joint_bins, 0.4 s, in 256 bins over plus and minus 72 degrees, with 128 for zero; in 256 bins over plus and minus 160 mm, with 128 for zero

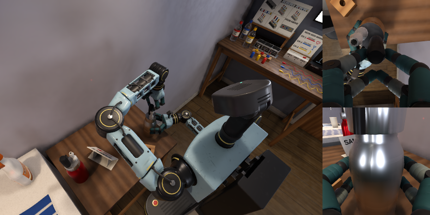R joints -15 -6 -6 112 -106 66 -170, 415 23 93, 37 93 -8, 93 -37 1, 66, tips 18 -41 131, 19 42 131, -19 42 131, -19 -42 131. L joints 105 16 -90 92 105 -93 -102, 430 -5 245, 0 0 -100, 100 2 -1, 20, tips 19 17 131, 19 -19 131, -19 -5 127, -19 6 127. Torso joints 741. Base. Camera 1 401 951, 43 -46 -77, -63 -77 11

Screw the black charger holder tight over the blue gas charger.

128 128 128 128 128 128 128 117 128 128 128 128 128 128 128 128 128 128 128 128 127 128 129 129 127 127 118 11 128 128 128 128 128 128 128 128 128 128 128 128 128 128 128 128
